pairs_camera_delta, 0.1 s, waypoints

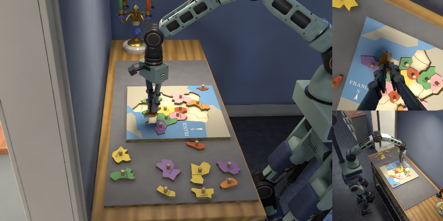R -49 -17 1380, -3 83 55, -67 -43 60, 10. Base. Camera 1650, 3 -83 -55

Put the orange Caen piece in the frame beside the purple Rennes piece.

position x=+0 y=+4 z=+21 rotation rx=+0.3 ry=-9.3 rz=-6.4 grip=-10 | base forward=+0 left=+0 turn_left=+0.0
